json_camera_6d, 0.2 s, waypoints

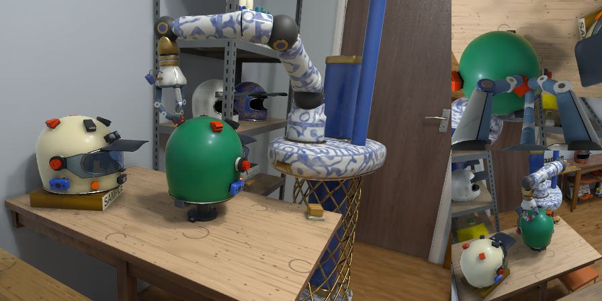R -158 -103 961, 5 97 22, -51 -17 84, 16, tips 0 -16 144, 8 6 142, -14 15 146. Base. Camera 429, 5 -98 -21
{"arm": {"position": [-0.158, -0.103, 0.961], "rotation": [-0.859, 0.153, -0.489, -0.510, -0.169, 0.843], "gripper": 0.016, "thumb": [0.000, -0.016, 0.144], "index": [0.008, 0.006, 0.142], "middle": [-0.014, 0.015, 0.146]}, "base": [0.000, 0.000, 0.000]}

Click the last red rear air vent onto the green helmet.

{"arm": {"position": [-0.156, -0.098, 0.960], "rotation": [-0.858, 0.157, -0.489, -0.511, -0.165, 0.844], "gripper": 0.001, "thumb": [0.000, -0.007, 0.140], "index": [-0.001, 0.000, 0.137], "middle": [0.000, -0.001, 0.136]}, "base": [0.000, 0.000, 0.000]}
